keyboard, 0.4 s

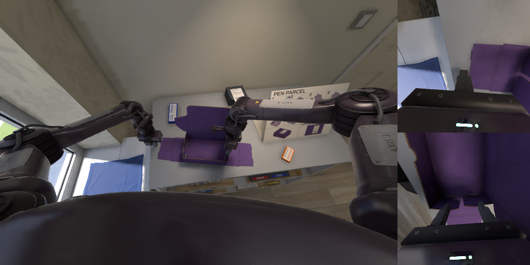R 152 676 329, 1 100 1, 8 -1 100, 68. L -241 714 353, 0 100 0, 100 0 -8, 0. Base. Camera 1537, 0 86 52, 100 0 0

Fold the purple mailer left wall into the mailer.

L> d1 f1 w1
